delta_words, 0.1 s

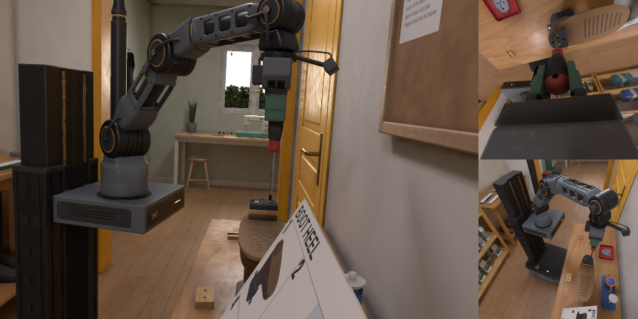R 72 17 763, 1 100 -1, -13 -1 -99, 31. Base. Camera 390, 1 14 99, 100 -5 0

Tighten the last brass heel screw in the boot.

R left 2 down 3 near 1 cw 27 close 10 B500500500
